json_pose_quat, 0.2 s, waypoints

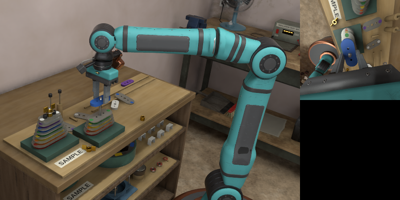R 460 343 161, 0 0 -100, 100 10 0, 35. Camera -362 1136 772, 53 -71 -47, -76 -64 10
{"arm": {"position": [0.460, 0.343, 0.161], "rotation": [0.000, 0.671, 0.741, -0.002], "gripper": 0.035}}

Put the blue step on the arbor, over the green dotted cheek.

{"arm": {"position": [0.460, 0.342, 0.148], "gripper": 0.027}}
